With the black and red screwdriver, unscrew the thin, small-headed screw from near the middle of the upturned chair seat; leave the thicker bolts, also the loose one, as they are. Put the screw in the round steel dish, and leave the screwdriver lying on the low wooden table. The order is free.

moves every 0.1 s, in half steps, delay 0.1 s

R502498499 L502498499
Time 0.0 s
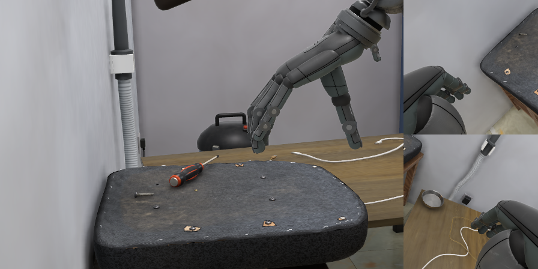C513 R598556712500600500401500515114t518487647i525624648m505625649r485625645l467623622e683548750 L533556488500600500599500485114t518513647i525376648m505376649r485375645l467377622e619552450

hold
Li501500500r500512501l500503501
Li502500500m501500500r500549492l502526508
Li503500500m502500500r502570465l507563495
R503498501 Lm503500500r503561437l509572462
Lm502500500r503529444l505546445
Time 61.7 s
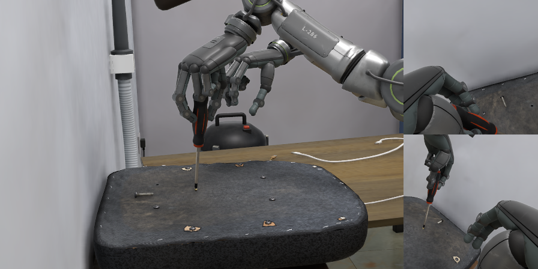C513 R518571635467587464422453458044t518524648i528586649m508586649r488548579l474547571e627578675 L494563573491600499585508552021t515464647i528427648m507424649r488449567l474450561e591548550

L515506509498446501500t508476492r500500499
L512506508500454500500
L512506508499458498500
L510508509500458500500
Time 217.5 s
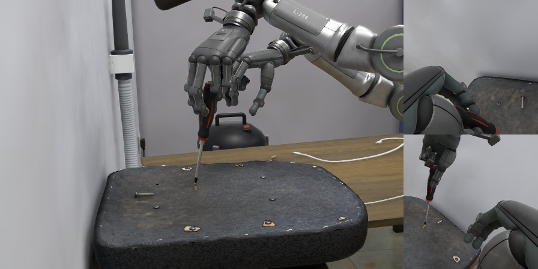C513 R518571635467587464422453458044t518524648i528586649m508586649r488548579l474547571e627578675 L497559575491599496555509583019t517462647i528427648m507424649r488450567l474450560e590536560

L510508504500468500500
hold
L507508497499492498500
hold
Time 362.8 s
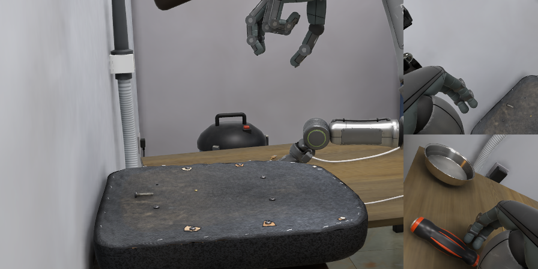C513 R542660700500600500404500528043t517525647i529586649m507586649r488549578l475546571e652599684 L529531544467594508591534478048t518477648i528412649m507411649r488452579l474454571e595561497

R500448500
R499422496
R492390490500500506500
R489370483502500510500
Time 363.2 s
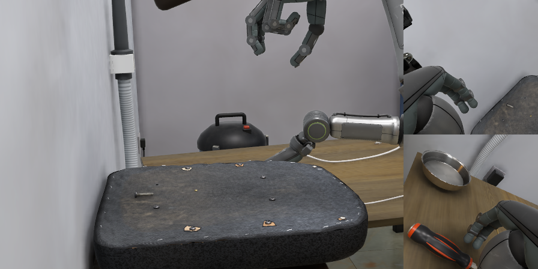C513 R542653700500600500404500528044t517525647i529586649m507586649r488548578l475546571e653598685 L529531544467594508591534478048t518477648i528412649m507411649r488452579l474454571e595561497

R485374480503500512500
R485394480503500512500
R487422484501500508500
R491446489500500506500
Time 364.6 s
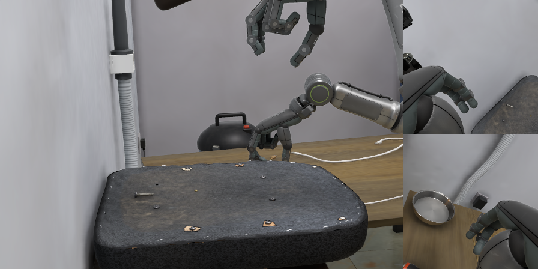C513 R538626696490600502405490528056t517510650i525604652m506565632r488548578l475546571e651597687 L529531544467594508591534478048t518477648i528412649m507411649r488452579l474454571e595561497

Ri496511497m501497481
Rt500494498m500499493
Rm500500496
hold
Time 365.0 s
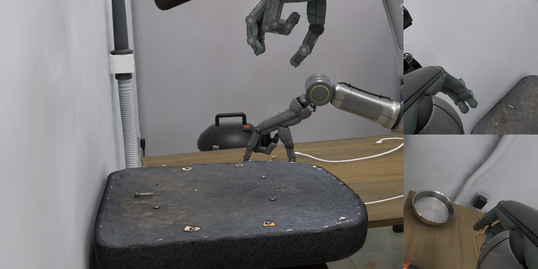C513 R538625696490600502405490528081t518488647i518623648m507551592r488548578l475546571e651597687 L529531544467594508591534478048t518477648i528412649m507411649r488452579l474454571e595561497

hold
hold
hold
R496472489501496502500t500506501i500494501 L505498491500502500500
R490446476501494504500t500510501i500490501 L510498483499504498500
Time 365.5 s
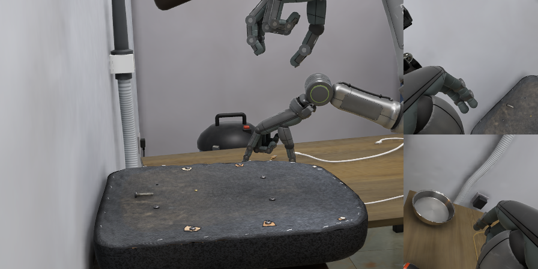C513 R538625696490600502405490528082t518488647i518624648m507552588r488548578l475546571e651597687 L529531544467594508591534478048t518477648i528412649m507411649r488452579l474454571e595561497

R484410461503490507500t500512501i500488501 L517498472499508498500
R482392451503490507500t500511500i500490500 L519496467499510498500
R480380445503488507500t500511500i500490500 L520496464499512498500
R477376442503488507500t500511500i500490500 L521496466500512496500
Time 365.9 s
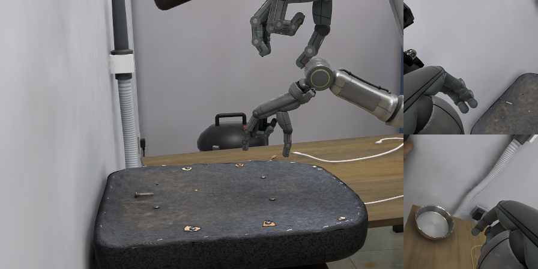C513 R535611690486599503404486523061t518502648i518609649m507552588r488548578l475546571e647594686 L532531540468594509590533473048t518477648i528412649m507411649r488452579l474454571e597559490

R476380441503486507500t500510496i500489494 L520498468500510496500
R475380439503486507500t500511489i500489488 L516498474501508497500
R473384433502486506500t500510484i500490483 L511498480499506498500
R471390428502488506500i501491486 L509498485
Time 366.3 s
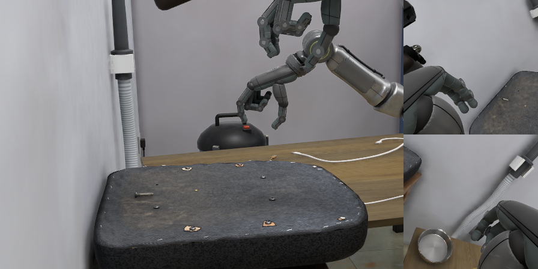C513 R530590679481598504403481515038t518516641i518594640m507552588r488548578l475546571e638588682 L534531534470595510589532468048t518477648i528412649m507411649r488452579l474454571e600556479

R466398417500488506500t501506490i501491492 L506498493500504500500
R463408409500488506500t502507495i502490498 L504498499500502500500
R460416402500486504500t501510497i501490500
R458426396500486504500t501510499i501495500
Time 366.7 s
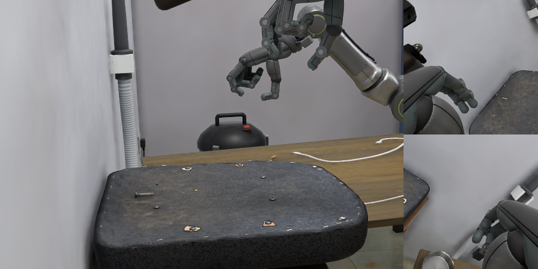C513 R524572664478597503403478507024t520525629i520582630m507552588r488548578l475546571e628580675 L535531533471595511589531466048t518477648i528412649m507411649r488452579l474454571e601555476

R458438390499488503500i501495500
R456446386499488503500t501505500i500496500
R455456382498488501500t501505500i500496500
R452462381498488501500t500499499i500496498r500500499l500500499
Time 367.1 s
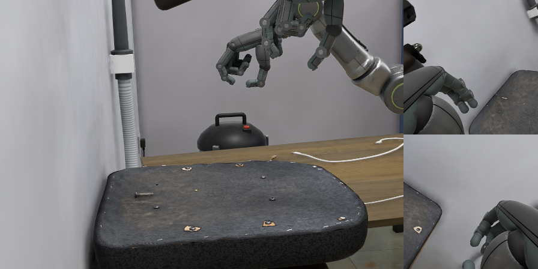C513 R516562645477597501403477500011t520534628i521576630m507552588r488548578l475546571e618570662 L535531533471595511589531466048t518477648i528412649m507411649r488452579l474454571e601555476

R453468379498490501500t500497500i500499500r500499500l500501500 L503496501
R453472379497490503500t500499500
R453472377497490503500t500503500r500500501
R451474379496490501500t500503500i500499500
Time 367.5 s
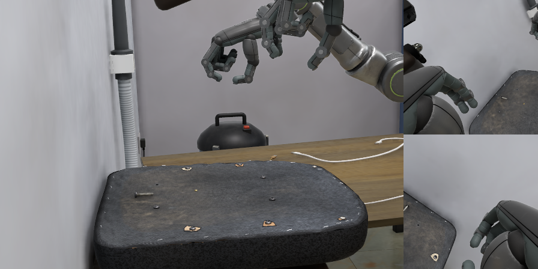C513 R507557623477597498403477494011t521534628i521575630m507552588r488547578l475547571e612560648 L535531533471595511589531466048t518477648i528412649m507411649r488452579l474454571e601555476

R451472379496490501500t500505498i501494497m500500499r500501499l500500499
R452474381496490501500t500501500i500499499m500500501r499500500l500499500
R456474386497490503500i500499499m500500501r499500500
R458476396497490503500t500500501i500503501r500500501
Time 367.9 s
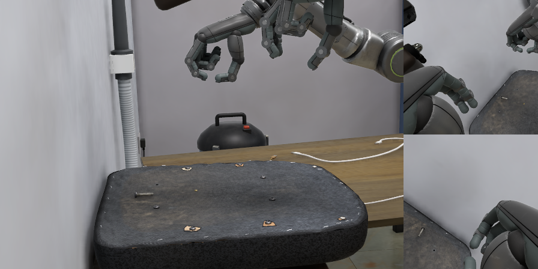C513 R498553602478597495403477488006t521538627i521572629m507551588r488548578l474547571e607546636 L535531533471595511589531466048t518477648i528412649m507411649r488452579l474454571e601555476

R465478408497492503500i500501501
R469480422496494501500
R475484437498496501500
R481486452499496503500
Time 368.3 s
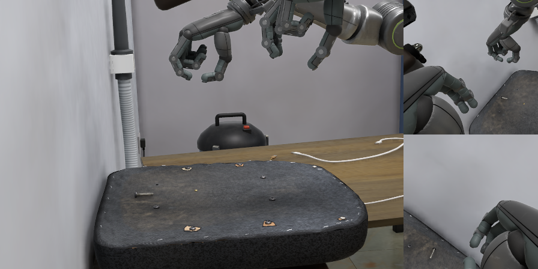C513 R491549585478597494404477483007t521538628i521574630m507551589r488548579l474546571e604529627 L535531533471595511589531466048t518477648i528412649m507411649r488452579l474454571e601555476

R489490468
hold
R501496497
R505498502498500501500
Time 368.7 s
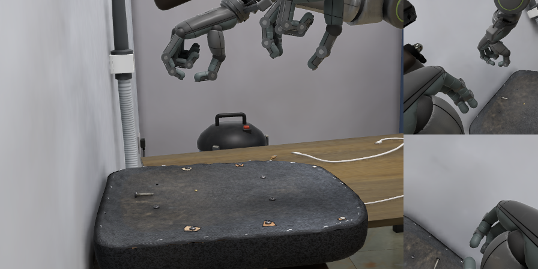C513 R488548579477597493405476481007t521538628i521574630m507551589r488548579l474546571e604514621 L535531533471595511589531466048t518477648i528412649m507411649r488452579l474454571e601555476

R506496504
hold
hold
L503498501
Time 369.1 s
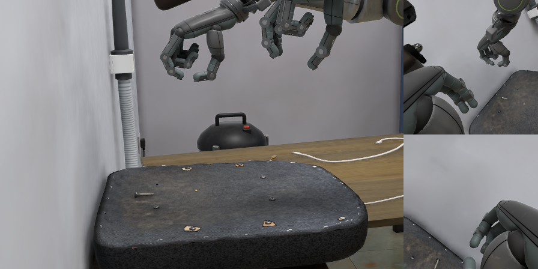C513 R488548579477597493405476482007t521538628i521574630m507551589r488548579l474546571e604512620 L535531533471595511589531466048t518477648i528412649m507411649r488452579l474454571e601555476

hold
hold
L503498503
hold
L502498506
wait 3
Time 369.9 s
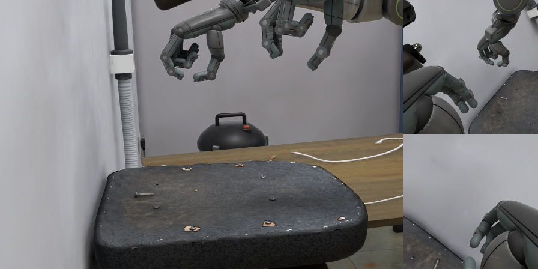C513 R488548579477597493405476482007t521538628i521574630m507551589r488548579l474546571e604512620 L535531533471595511589531466048t518477648i528412649m507411649r488452579l474454571e601556477

R510498503
R510504503 L503502501
R510514503e500514500 L503514501e501520502
R508528503e499524498 L503528501e501534502
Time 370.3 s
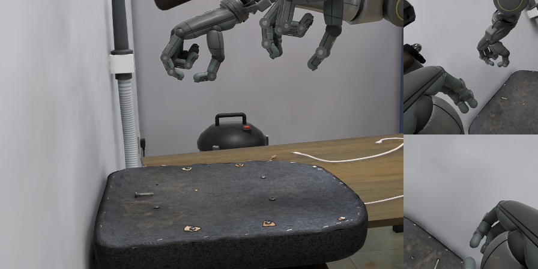C513 R488549579477597493405476482007t521538628i521574630m507551589r488548579l474546571e604513621 L535531533471595511589531466048t518477648i528412649m507411649r488452579l474454571e601556477

R508542503e499538498 L503542501e501548502
R506552504e500546500 L503552501e503556501
R508558503e500552500 L503560501e505564502
R508556503e499550498 L503556501e503562503
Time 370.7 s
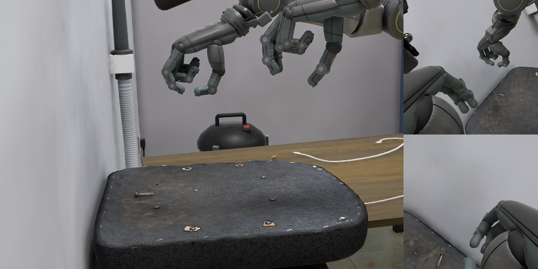C513 R488557579477597493405476482007t521538628i521574630m507551589r488548579l474546571e604520621 L535539533471595511589531466048t518477648i528412649m507411649r488452579l474454571e601562477

R508554503e499550498 L503554501e503560503
R508548503e499544498 L503546501e499554503
R508548503e499544498 L503548501e499554503
R508552503e499548498 L501552502e500558504
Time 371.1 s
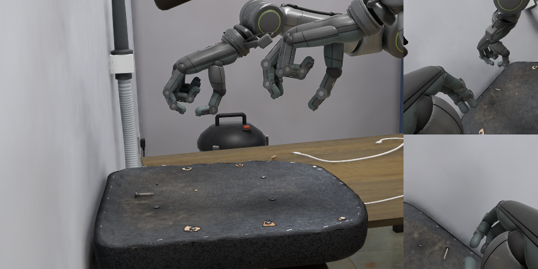C513 R488566579477597493405476482007t521538628i521574630m507551589r488548579l474546571e604530621 L535549533471595511589531466048t518477648i528412649m507411649r488452579l474454571e601573477

R508554503e499548498 L501554502e501560504
R508550503e499546498 L503550501e501556504
R507546501e499542498 L503546501e501554502
R508546503e499542498 L503544501e499552503
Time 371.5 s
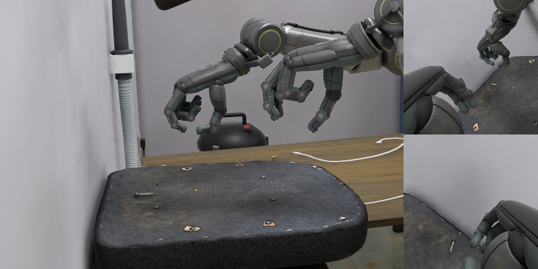C513 R488576579477597493405476482007t521538628i521574630m507551589r488548579l474546571e604539621 L535559533471595511589531466048t518477648i528412649m507411649r488452579l474454571e601582477

R508548503e499544498 L503548501e499556503
R506550504e500546500 L503550501e499556503
R507554501e500550500 L504564500e503566503
R509496496 L502492495501500502500
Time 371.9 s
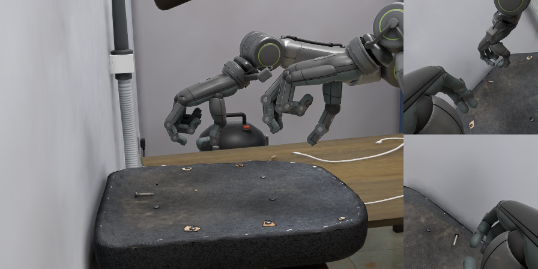C513 R488581580477597492405476482007t521538628i521574630m507551589r488548579l474546571e604546621 L535564534471595511589531466048t518477648i528412649m507411649r488452579l474454571e601588477

R510502498
hold
hold
hold
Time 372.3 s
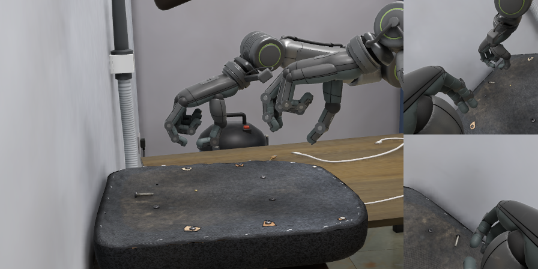C513 R488582579477597493405476481007t521538628i521574630m507551589r488548579l474546571e604545620 L535563534470595511588532466048t518477648i528412649m507411649r488452579l474454571e601588476

L498494501
L493490503
R509496505 L485488506
L486490508
L490494508
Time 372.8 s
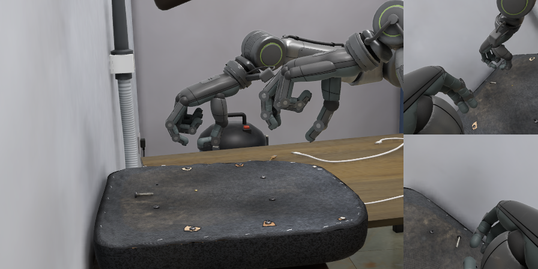C513 R488581578477597493405476481007t521538628i521574630m507551589r488548579l474546571e604546620 L534562533470595511589532466048t518477648i528412649m507411649r488452579l474454571e601587477

R506500509 L496496506
hold
hold
R509506496 L496492501501492502500
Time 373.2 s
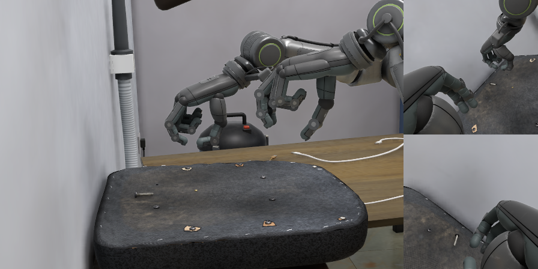C513 R488582580477597493405476482007t521538628i521574630m507551589r488548579l474546571e604546621 L532561534470595511588532466048t518477648i528412649m507411649r488452579l474454571e599587479

R510514498 L489486504501484504500
R510524498 L478480511501474508500
R508530503 L471476514502468510500
R508534503 L468472517500464511500
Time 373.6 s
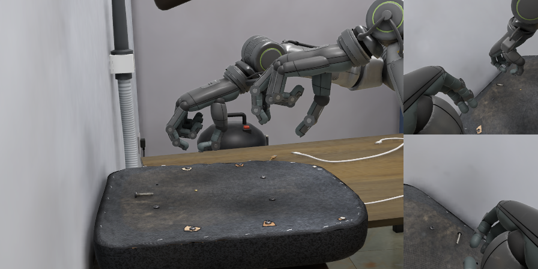C513 R488585579477597493405476482007t521538628i521574630m507551589r488548579l474546571e604548621 L529559535467594509591535475048t518477648i528412649m507411649r488452579l474454571e598587483

R508536503 L468470517500464511500
R509536501 L472474516500468511500
R509534501499500503500 L477480513501474508500
R509534501 L484486509500480506500
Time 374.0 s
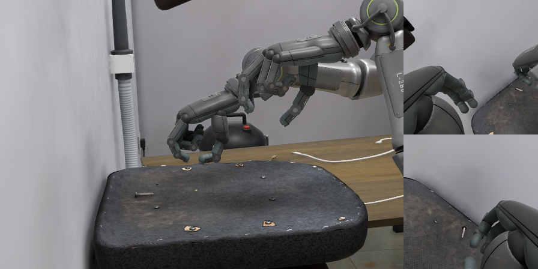C513 R489591579477597493405476482007t521538628i521574630m507551589r488548579l474546571e605553621 L523555537460592502591540494048t518477648i528412649m507411649r488452579l474454571e593588497

R508534503 L490488508500486504500
R508530503 L495492504
R507524501
R507518501
